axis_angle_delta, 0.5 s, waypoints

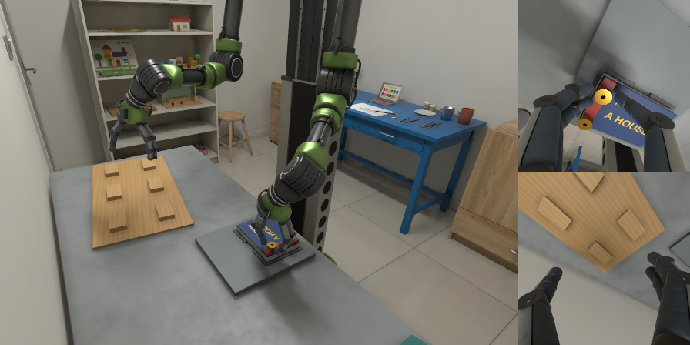R 579 -174 223, 19 5 -98, -47 88 -5, 122, tips 0 -70 146, 12 69 147, -12 69 147. L 452 293 66, 0 0 -100, 19 -98 0, 30, tips 0 24 146, 12 -23 147, -12 -22 146. Base. Camera 957 701 611, -65 -60 -46, -69 73 2

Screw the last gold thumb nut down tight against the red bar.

right position: 0.0 0.0 0.0; gripper: 12.2; thumb: 0.0 0.1 0.0; index: 0.0 -0.1 0.0; middle: 0.0 0.0 0.0
left position: 0.1 0.0 0.1; rotation: -0.01 -0.01 1.00 49.1; gripper: 1.9; thumb: 0.0 -0.5 0.0; index: 0.0 0.7 0.0; middle: 0.0 0.5 0.0
base: 0.0 0.0 0.0
